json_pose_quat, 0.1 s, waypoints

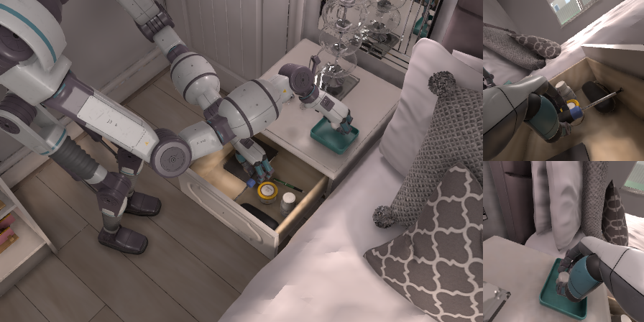R 818 182 725, 14 28 -95, 89 -45 0, 21, tips 22 38 153, 34 77 154, 8 81 154. L 587 23 568, 23 -11 -97, -88 39 -26, 25, tips 21 -34 153, 33 -78 154, 8 -80 154. Base. Camera 793 -896 2018, -15 55 -82, 97 23 -3
{"right": {"position": [0.818, 0.182, 0.725], "rotation": [0.084, -0.842, -0.516, -0.134], "gripper": 0.021, "thumb": [0.022, 0.038, 0.153], "index": [0.034, 0.077, 0.154], "middle": [0.008, 0.081, 0.154]}, "left": {"position": [0.587, 0.023, 0.568], "rotation": [0.067, -0.540, 0.831, -0.111], "gripper": 0.025, "thumb": [0.021, -0.034, 0.153], "index": [0.033, -0.078, 0.154], "middle": [0.008, -0.080, 0.154]}, "base": [0.000, 0.000, 0.000]}

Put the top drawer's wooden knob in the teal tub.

{"right": {"position": [0.818, 0.182, 0.726], "rotation": [0.087, -0.841, -0.515, -0.140], "gripper": 0.006, "thumb": [0.024, 0.062, 0.145], "index": [0.031, 0.066, 0.150], "middle": [0.008, 0.066, 0.148]}, "left": {"position": [0.586, 0.021, 0.568], "rotation": [0.065, -0.541, 0.831, -0.108], "gripper": 0.010, "thumb": [0.027, -0.073, 0.137], "index": [0.031, -0.060, 0.148], "middle": [0.008, -0.064, 0.147]}}
